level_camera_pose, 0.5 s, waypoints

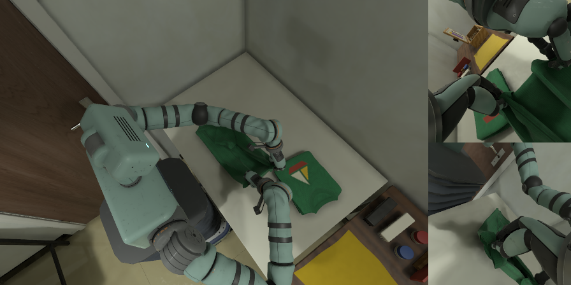R 28 944 245, -8 99 12, -57 -14 81, 0, tips 15 37 102, 18 49 106, 3 46 105. L 130 944 309, -8 99 12, -57 -14 81, 0, tips 14 -35 103, 18 -48 106, 4 -45 105. Base. Camera 1859, -11 91 41, 99 12 0
R507736311492599512443486581000t500500500i500500500m500500500 L532736327492599512443486581000t500500500i500500500m500500500 B500500500

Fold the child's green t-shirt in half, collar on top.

R511730306492599512443486581000t507542462i496463474m501481488 L536730322492599512443486581000t508456461i497537473m501518488
